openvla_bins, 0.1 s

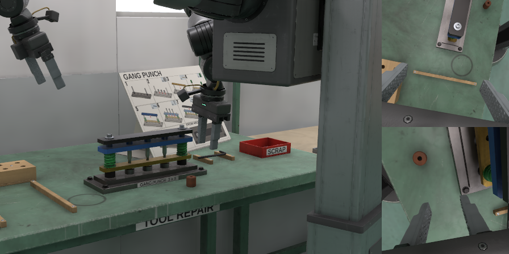R 45 40 1523, -8 95 30, -58 -29 76, 44. L -340 -111 1356, 32 86 41, 59 16 -79, 110. Base. Camera 1293, 1 -98 -19

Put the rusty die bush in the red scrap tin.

121 136 119 123 127 123 103 128 128 128 128 128 128 255 128 128 128
